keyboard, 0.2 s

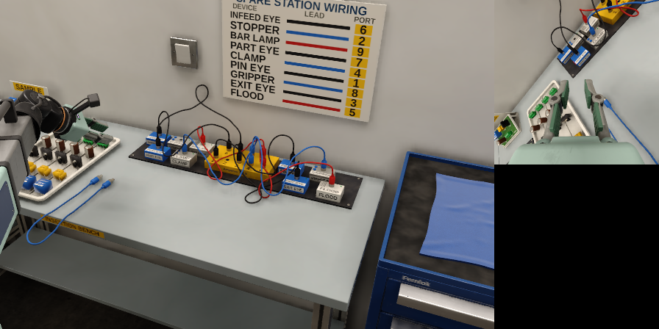R -366 601 1145, 47 58 66, 45 48 -75, 28. Base. Camera 753, 1 52 86, 100 -1 0

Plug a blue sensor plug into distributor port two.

> a4 f22 s13 k4 q12 l12
